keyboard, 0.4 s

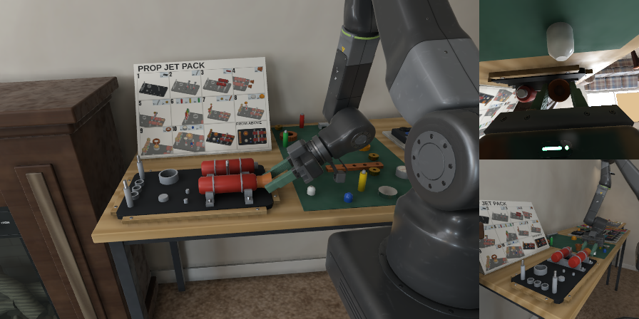R 55 389 642, -84 54 -5, 5 0 -100, 41. Camera 1229, -2 45 89, 100 4 0

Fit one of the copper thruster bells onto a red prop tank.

> a7 f2 s1 x10
